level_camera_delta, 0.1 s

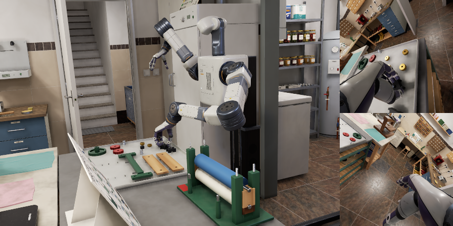R -82 121 2204, 0 100 0, -93 0 -36, 96, tips 15 -12 123, 21 106 124, 4 106 125, -13 107 122, -28 104 102. L -53 476 1505, 0 100 0, 83 0 -56, 23, tips 16 -27 124, 21 -66 126, 3 -65 125, -13 -64 123, -28 -62 109. Base. Camera 501, -1 20 98, 100 6 0

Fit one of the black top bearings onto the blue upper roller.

L500500500500500500485t501477492i500515496m500505498r500505498l500500500 B500500500
